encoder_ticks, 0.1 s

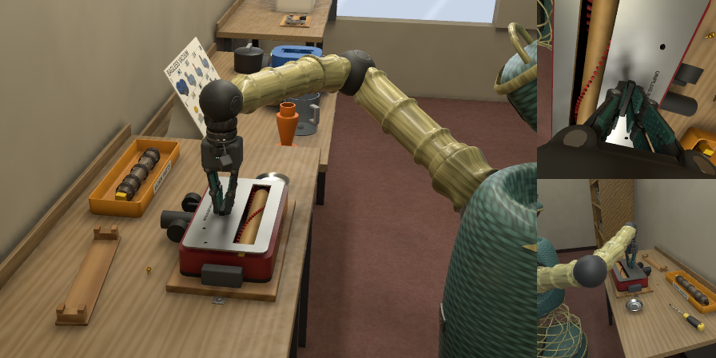R joints 120 50 78 110 113 95 -29, 657 -200 59, -1 0 -100, 100 -2 -1, 12. Torso joints 403. Camera 432 1051 744, 9 -89 -44, -99 -11 2
3416,2612,2938,3303,3332,3124,1718,12,403

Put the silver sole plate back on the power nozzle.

3415,2612,2936,3304,3329,3124,1720,0,403
